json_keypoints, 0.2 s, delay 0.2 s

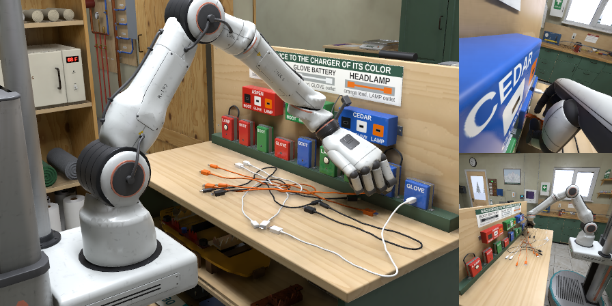R 724 -116 51, 39 -6 -92, -7 -100 3, 4, tips 24 48 155, 25 86 156, 9 62 105, -14 57 93, -30 56 84. Base. Camera -333 -960 570, 55 78 -30, 81 -58 -2
{"arm": {"points": [676.8, -109.2, 160.8, 724.6, -103.9, 50.2, 723.0, -128.0, 51.0], "thumb": [24.2, 48.1, 154.6], "index": [25.2, 85.6, 156.4], "middle": [9.2, 61.6, 104.6], "ring": [-14.0, 57.3, 93.3], "little": [-30.2, 55.7, 84.1]}, "base": [0.0, 0.0, 0.000]}

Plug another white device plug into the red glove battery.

{"arm": {"points": [645.5, -103.8, 183.2, 693.7, -93.0, 72.5, 691.6, -127.4, 73.6], "thumb": [24.2, 39.1, 154.6], "index": [24.2, 93.6, 156.4], "middle": [9.1, 61.8, 105.0], "ring": [-14.1, 57.0, 93.6], "little": [-30.0, 55.6, 83.7]}, "base": [0.1, 0.0, 0.000]}
